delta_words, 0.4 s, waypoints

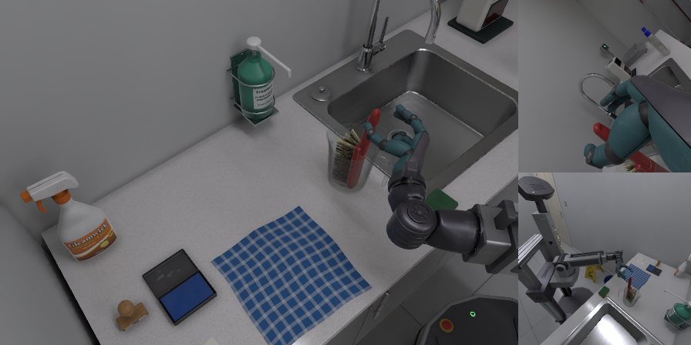R 232 635 608, -51 -2 86, 86 2 51, 63, tips 15 7 122, 24 85 123, 6 85 123, -9 30 75, -18 31 67. Camera 923, -3 80 61, 100 3 0

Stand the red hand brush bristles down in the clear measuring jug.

R left 7 up 62 near 35 tipaway 0 open 30t500483500i500517497m500518500r500501502l500501503
